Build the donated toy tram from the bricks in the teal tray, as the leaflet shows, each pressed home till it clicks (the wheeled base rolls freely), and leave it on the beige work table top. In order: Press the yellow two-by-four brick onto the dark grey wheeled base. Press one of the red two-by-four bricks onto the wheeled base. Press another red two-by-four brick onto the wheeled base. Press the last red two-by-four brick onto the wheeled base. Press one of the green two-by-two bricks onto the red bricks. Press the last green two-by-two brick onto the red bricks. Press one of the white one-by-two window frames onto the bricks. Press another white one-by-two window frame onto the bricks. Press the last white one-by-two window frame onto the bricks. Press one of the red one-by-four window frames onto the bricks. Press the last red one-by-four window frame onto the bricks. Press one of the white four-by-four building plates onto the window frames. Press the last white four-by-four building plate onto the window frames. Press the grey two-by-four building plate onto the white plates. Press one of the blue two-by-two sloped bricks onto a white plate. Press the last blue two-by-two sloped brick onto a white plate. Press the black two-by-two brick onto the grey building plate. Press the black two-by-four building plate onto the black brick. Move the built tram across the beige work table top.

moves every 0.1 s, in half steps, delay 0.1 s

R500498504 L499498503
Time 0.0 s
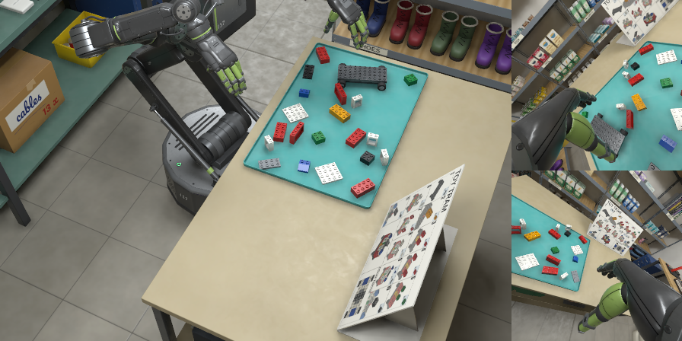C552 R471808574500600500578501438096t515488623i521606624m504606625r487607622l472604602e379785590 L556823631500600500422500563096t515512623i521394624m504394625r487393622l472396602e566797715

Lm500502500
Li498500500m500519499r500511501l500502501
R501496502 L502498504i496500500m500544485r500542494l502524507
Li495500500m501555462r502564467l506554496
Lm502541456r503551448l507561468
Li498500500m502518469l504538454
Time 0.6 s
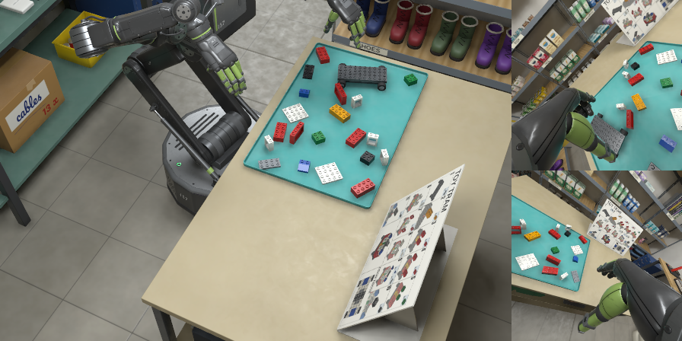C552 R471808574500600501578501438096t515488623i521606624m504606625r487607622l472604602e379785590 L556823631500600500422500563081t515512623i517394624m504439609r488437614l474423609e566797715

Lm501504487l502511463
Lm500501494l500500484
Lm500500495r500500495l501500494
R499494503 L499494503l500500498
R499486503e500488500 L499486503r500499497e500488500
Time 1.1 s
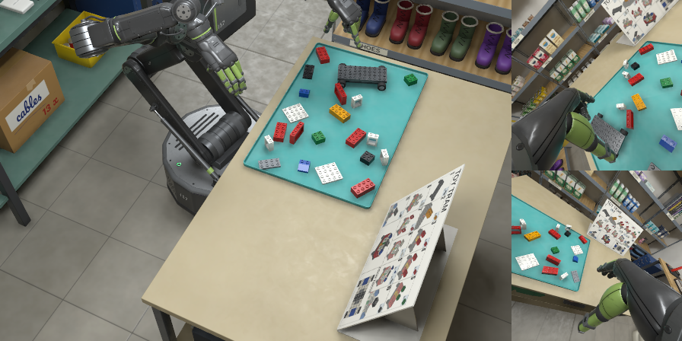C552 R471808574500600500578501438096t515488623i521606624m504606625r487607622l472604602e379785590 L556823631500600500422500563072t515512623i515395624m506456576r490460570l479461561e566797715

R500472504e500474500 L501472502e500474500
R502460504e500462500 L502460504e501462502
R502452504e501456502 L500452504e500458500
R501448502e501454502 L499448503e499454498
R499450503e501456502 L499452503e499456498
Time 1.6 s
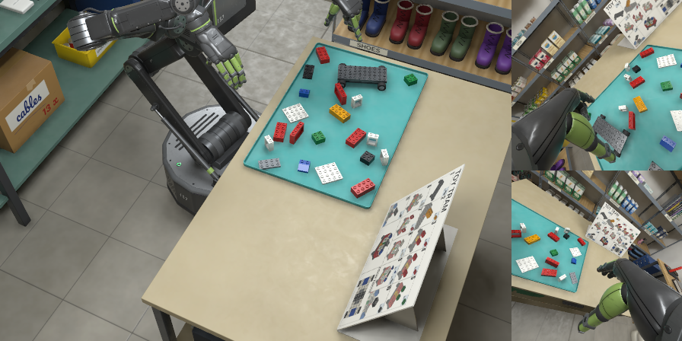C552 R471800574500600500578501438096t515488623i521606624m504606625r487607622l472604602e379777590 L556815631500600500422500563072t515512623i515394624m506456574r490460567l479461560e566790715

R499454503e500458500 L501454502e500458500
R500456504e500458500 L502456504e500458500
R500456504e500458500 L500456504e501458502
R500458504e500460500 L500460504e501460502
R500458504e500460500 L500460504e500460500
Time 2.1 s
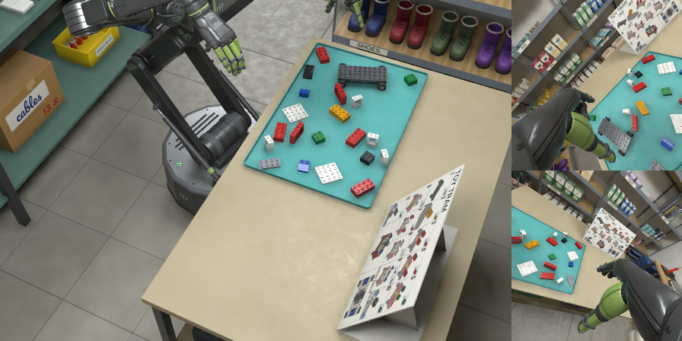C552 R471788574500600500578501438096t515488623i521606624m504606625r487607622l472604602e379765590 L556803631500600500422500563072t515512623i515394624m506456574r490460567l479461560e566778715

R499456503e500460500 L499458503e500460500
R499458503e500460500 L499458503e500460500
R500460504e500460500 L499460503e500460500
R500458504e499460498 L500458504e500460500
R500454504e502458499 L500456504e500458500
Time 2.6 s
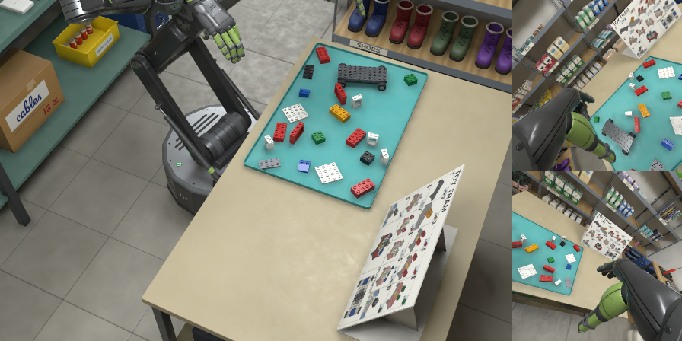C552 R471778574499600501578501438096t515488623i521606624m504606625r487607622l472604602e379755590 L555792631500600500422500563072t515512623i515394624m506456574r490460567l479461560e566767715

R500458504e500460500 L500458504e500460500
R500464504e499464498 L499464503e500464500
R499472503e498470496 L499472503e503468501
hold
hold
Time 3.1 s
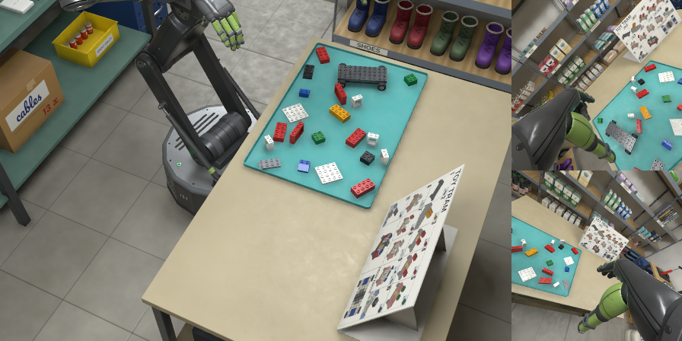C552 R471768574500600500578501438096t515488623i521606624m504606625r487607622l472604602e379745590 L555782631500600500422500563072t515512623i515394624m506456574r490460567l479461560e566757715

R500498504 L500498504
hold
R500494504
hold
B501498500
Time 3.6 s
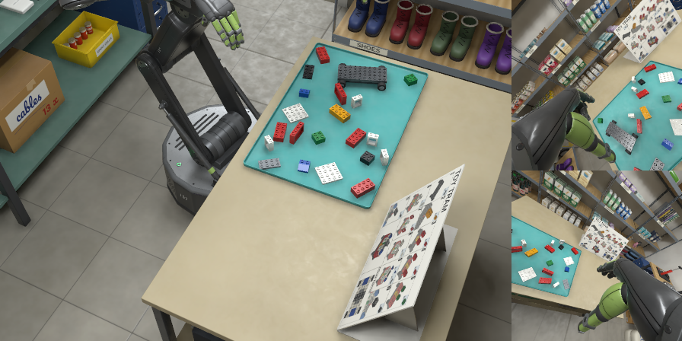C552 R471768574500600500578501438096t515488623i521606624m504606625r487607622l472604602e379744590 L555782631500600500422500563072t515512623i515394624m506456574r490460567l479461560e566756715

B503492500
B505485499
B507478498
B510471498
B512464498
